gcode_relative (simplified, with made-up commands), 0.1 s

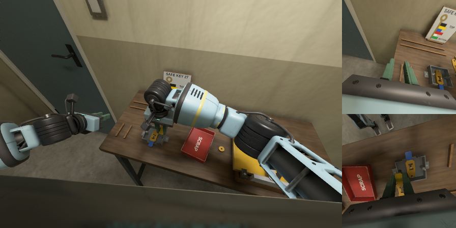R 444 71 932, 0 0 -100, 20 98 0, 19. L 473 322 978, 78 -15 -60, -19 -98 -1, 26. Base. Camera 116 6 1421, 66 5 -75, 7 -100 0

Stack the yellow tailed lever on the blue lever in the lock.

T1 G91 G1 X-9.2 Y12.8 Z-7.9 A-0.1 B0.0 C0.5 S0.0
